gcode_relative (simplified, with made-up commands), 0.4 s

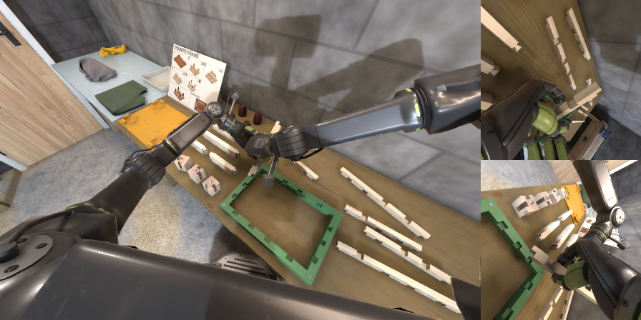R 461 11 144, 37 -19 -91, 33 94 -7, 19, tips 16 30 125, 20 64 126, 4 64 125, -10 40 66, -21 39 60. L 521 -6 163, -41 -91 4, -36 20 91, 42, tips 15 -19 124, 24 -75 125, 6 -76 125, -10 -40 66, -22 -39 60. Base. Camera 97 15 601, 59 11 -80, 19 -98 0

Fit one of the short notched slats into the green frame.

T1 G91 G1 X0.0 Y0.0 Z0.0 A0.0 B0.0 C0.0 S4.0
T2 G91 G1 X0.0 Y0.0 Z0.0 A0.0 B0.0 C0.0 S13.7
T2 M100 (thumb) 1.9 -16.3 1.0
T2 M100 (index) -2.5 14.8 0.9
T2 M100 (middle) -1.5 14.4 0.7
